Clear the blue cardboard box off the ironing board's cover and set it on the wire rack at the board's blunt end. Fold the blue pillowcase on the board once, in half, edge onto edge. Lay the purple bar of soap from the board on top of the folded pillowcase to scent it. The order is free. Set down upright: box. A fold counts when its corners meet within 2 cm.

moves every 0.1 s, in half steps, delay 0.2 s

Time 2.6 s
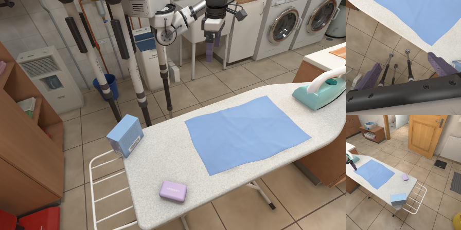C546 R527589413499600500461500408110e560553494

hold
R490502493500506500500
R473508483500514500497
R452512468500524500500
R436516455500534500500
R421520446500542500500
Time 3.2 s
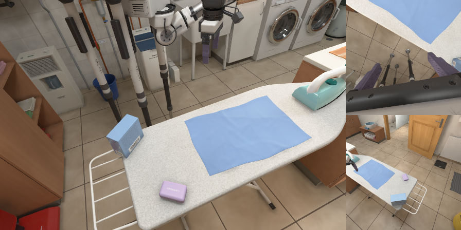C546 R523590411499600500455500411108e560553491

R413522445500544500495
R409522442500546500500e487494396
R409522440498548501500e480496394
R409522440497548500500
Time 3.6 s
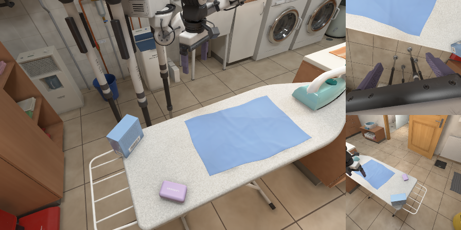C546 R506594400499600501431500428102e560553473

R411524441498546501496
R411524441500546500500
R409522440500546500500
R409522440497546500500e447508403
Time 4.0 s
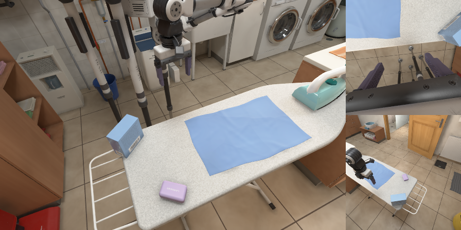C546 R487599388499600501410500456098e555553450

R411522441498546501495e441510409
R411522441500548500500
R412522440500548500500
R412524440497546500500
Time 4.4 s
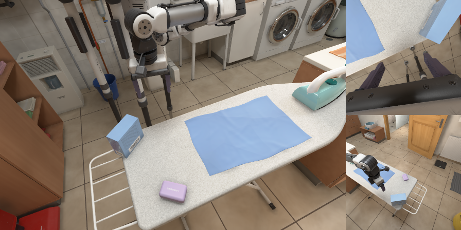C546 R468604376500600501401500488093e544555429

R413526442497546500496e424520429
R418534445498546501500e427524437
R426542450500542500500e434530447
R446548463500536500500e452532461
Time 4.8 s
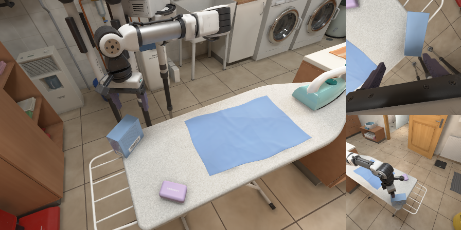C546 R450609364500600500403500523089e528560412

R469548478498528501500
R489534491498518501500
R498516497
hold
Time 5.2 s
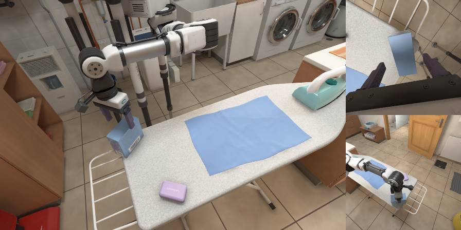C546 R440619357500600501411500546089e517566403

hold
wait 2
R498520501500502500491
R497542500500504500481
R497560500
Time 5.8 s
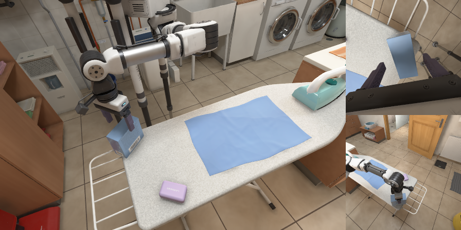C546 R439620357500600500412500547089e517567402

R499564498500500500474e501524494
R500558500
R500544500
R500524500
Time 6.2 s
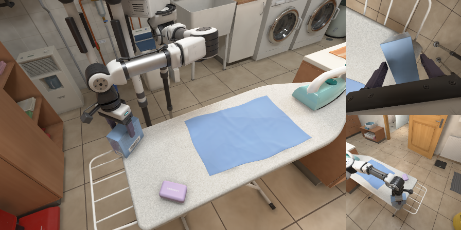C546 R439631357500600501412500548071e518573401

hold
R500500500
R500500500
R500500500500500500497
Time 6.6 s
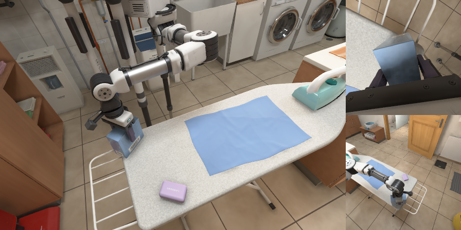C546 R439637357500600500412500548063e518575401

hold
R500500500
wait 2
R500500500500500500497
hold
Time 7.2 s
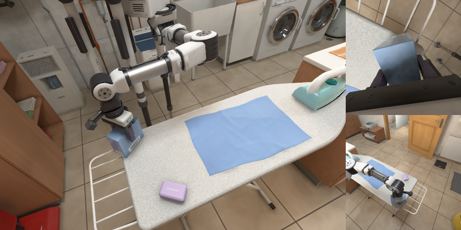C546 R439637357500600500412500548060e518575401

R500500500500500500497
hold
R500500500499500498497
hold
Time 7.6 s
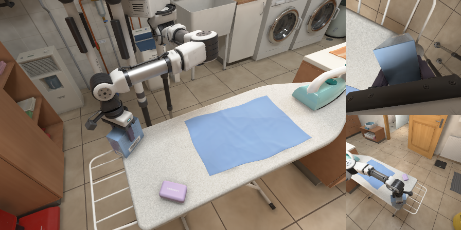C546 R439637357500600500412500548055e518575401

hold
hold
hold
R500478500
R500456497
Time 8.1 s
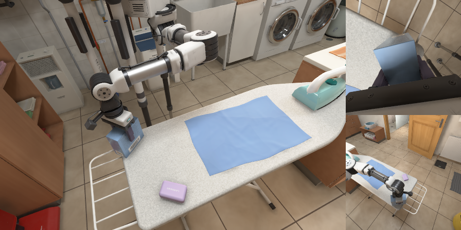C546 R439637357500600500412500548055e518575401

R494438482498494501500
R487436462501486502500e470472492
R481458442500468500500e452476485
R477482430500452500500e444488481
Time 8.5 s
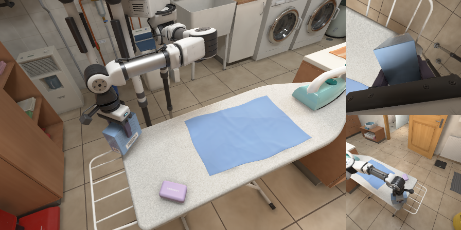C546 R438628354500600500411500546055e517572401

R476498426498444501500e439500477
R478500425498444501500e438504479
R478500425498444501500e430506479
R478500425498442501500e424508481
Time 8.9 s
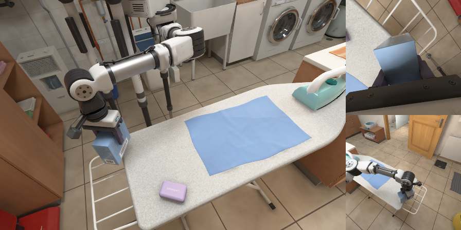C546 R433624340500600501401500513055e505569397

R478504425497442500500e415510482
R477512428497446500500
R482538444498464501500
R490564463
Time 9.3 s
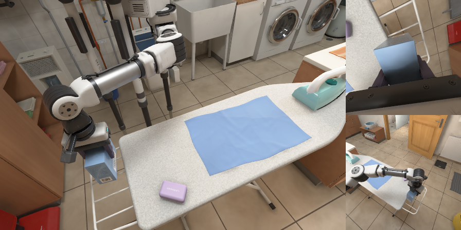C546 R428625324500600500404500473055e489571393

R498566480
R497550492499500498500
R500526500
R500510500
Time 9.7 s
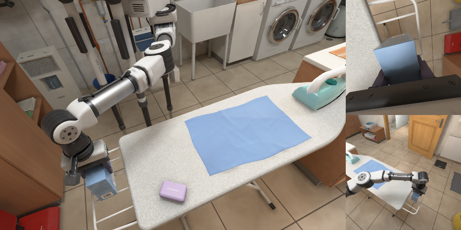C546 R426636317500600500407500462055e479578391

hold
hold
R500504500
R500510500
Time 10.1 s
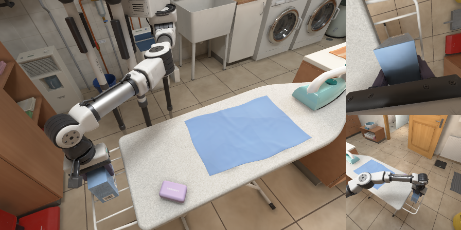C546 R426639317500600500407500462055e479580391

R500516500
R500514500
R501508502
hold
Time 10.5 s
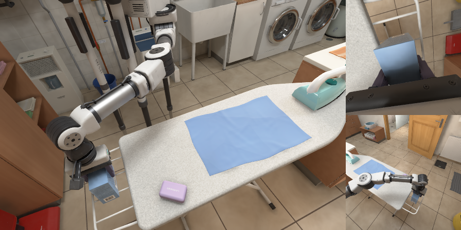C546 R426641317500600500407500462055e479581391

hold
hold
R500500500500500500527
hold
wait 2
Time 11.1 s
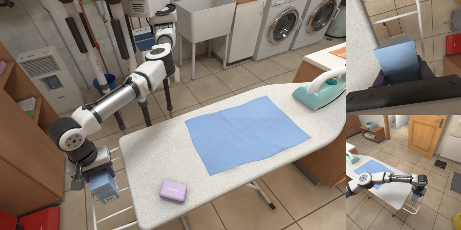C546 R426642317500600500407500462055e479582391

hold
hold
hold
hold
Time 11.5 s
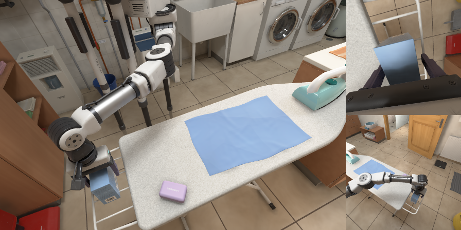C546 R426642317500600500408500462082e479582391

R500476500e496482501
R500448500e496468505
R501420502e495458506
R506412508500498500497e503456508
R530428528500494500500e551458510
R558456549500488500500e599462514
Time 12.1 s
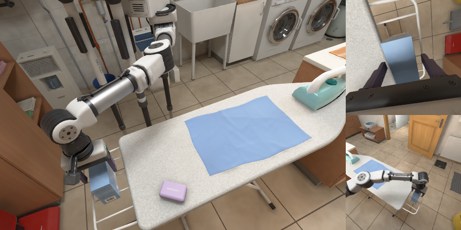C546 R426633318500600500407500462082e479577391

R576488564501480502500
R580512570501476502500
R583524571503474500486e619492538
R583526571503472500479e609492545
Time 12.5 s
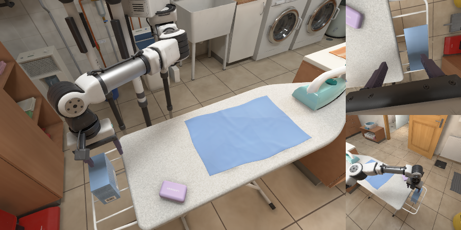C546 R436622326500600499411500454079e496569395

R582526572503472500500e602496549
R582526572501472502494e596494554
R584524572500472500500
R584524572502472499493
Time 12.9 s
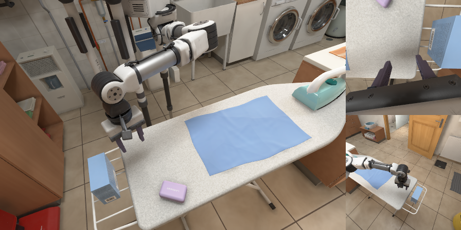C546 R454626341500600500421500438058e519567403

R582522572503472500500
R582524572501472502493e576496574
R582524572500472500500e570490580
R582522572500472500493e564494582
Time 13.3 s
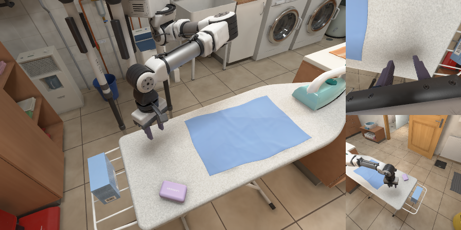C546 R471631356500600500436500423045e538567416

R583522571503472500500e558498584
R582524569503474500500
R572536562502482499500
R555548549500490500500
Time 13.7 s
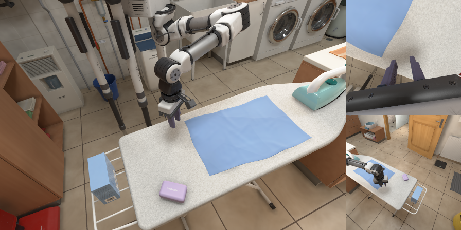C546 R488636370500600500453500412031e552565434

R534550530
R517544513
R505526504
R501510502
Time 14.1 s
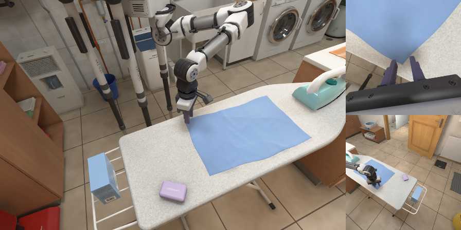C546 R500644380500600500461500408031e560569447

Re496490498
R500500500
hold
hold
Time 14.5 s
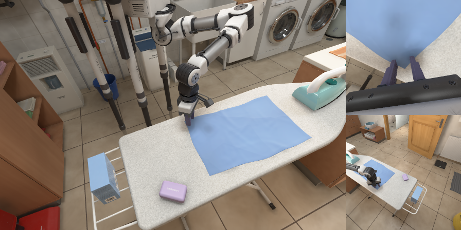C546 R501648381500600500461500408031e560571447

hold
R500502500
R500506500
R501510502
R501512502
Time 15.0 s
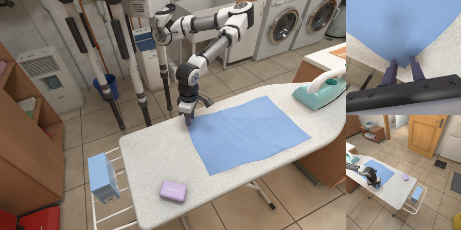C546 R501648381500600500461500408031e560570447

R501512502
R501512502
R500512500500500500497
R500500500
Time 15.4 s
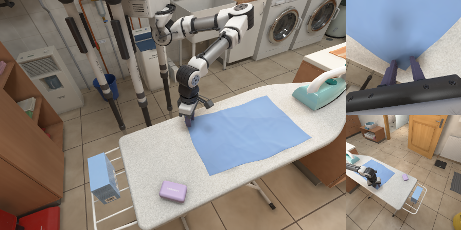C546 R501650381500600500461500408031e560571447

hold
hold
hold
hold
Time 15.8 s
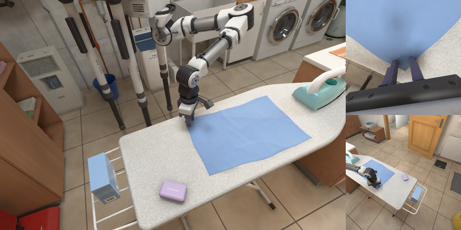C546 R501650381500600500461500408028e560571447

hold
R500504500
R500508500500500500494
hold
R503508500502500499490
hold
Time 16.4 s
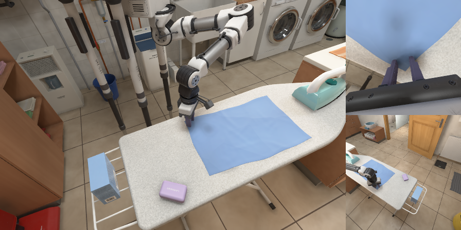C546 R501650381500600500461500408028e560572447

R504508499500500500491
hold
R504508499500500500495
R506508498502500499495
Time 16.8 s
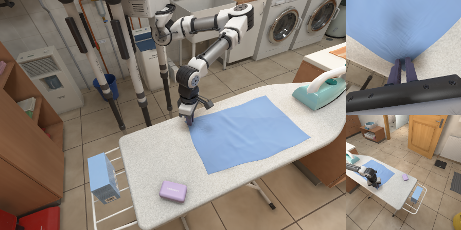C546 R501650381500600500461500408009e560572447

hold
R506508498
hold
hold
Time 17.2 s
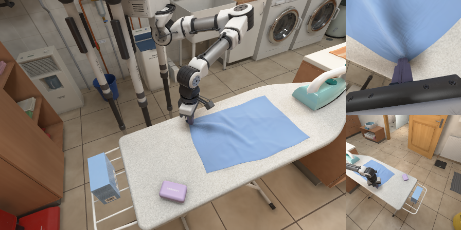C546 R501650381500600500460500408000e560572447

hold
R508494497
R512482496
R509474496
R508472497
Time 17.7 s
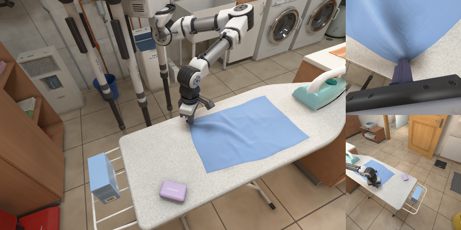C546 R502650381500600501461501408000e560572447

R504482499
hold
hold
R492502503500506500529
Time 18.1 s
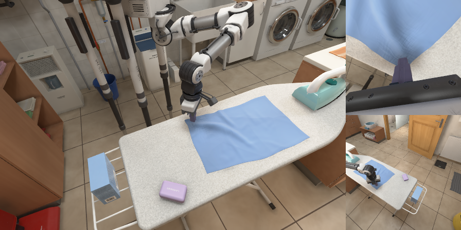C546 R504645380500600500461501408000e560570449

R486504508500512500500
R484508512500510500500e499498498
R485512511e499496498
R490510507
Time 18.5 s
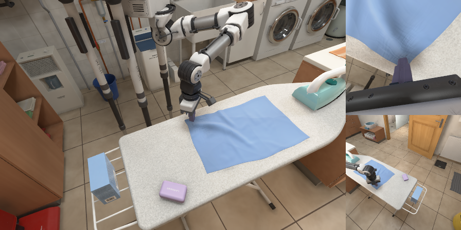C546 R503645381500600500457501410000e560570448

hold
hold
hold
hold
